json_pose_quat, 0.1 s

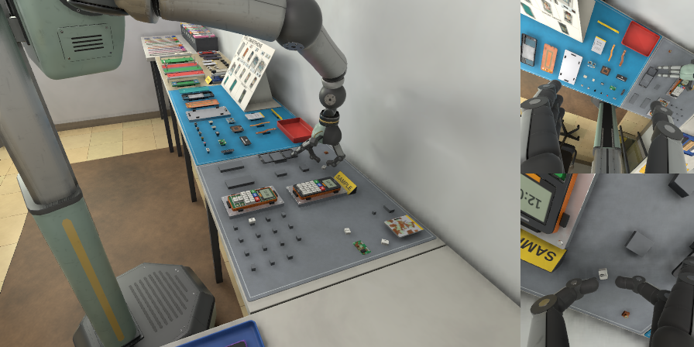R 606 -349 17, 1 0 -100, -26 97 0, 21, tips 0 -21 129, 23 102 129, 0 18 131, -23 103 129. L 595 51 430, 0 0 -100, 0 -100 0, 126, tips 0 76 145, 23 -74 147, 0 -74 147, -23 -74 147. Base. Camera -113 -866 557, 54 63 -56, 76 -65 0
{"right": {"position": [0.606, -0.349, 0.017], "rotation": [0.003, -0.132, 0.991, 0.002], "gripper": 0.021, "thumb": [0.000, -0.021, 0.129], "index": [0.023, 0.102, 0.129], "middle": [0.000, 0.018, 0.131], "ring": [-0.023, 0.103, 0.129]}, "left": {"position": [0.595, 0.051, 0.430], "rotation": [0.001, -1.000, 0.000, 0.000], "gripper": 0.126, "thumb": [0.000, 0.076, 0.145], "index": [0.023, -0.074, 0.147], "middle": [0.000, -0.074, 0.147], "ring": [-0.023, -0.074, 0.147]}, "base": [0.000, 0.000, 0.000]}

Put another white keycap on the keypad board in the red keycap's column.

{"right": {"rotation": [0.004, -0.131, 0.991, 0.001], "index": [0.023, 0.102, 0.130]}, "left": {"position": [0.595, 0.052, 0.430], "rotation": [0.001, -1.000, 0.000, 0.001]}}
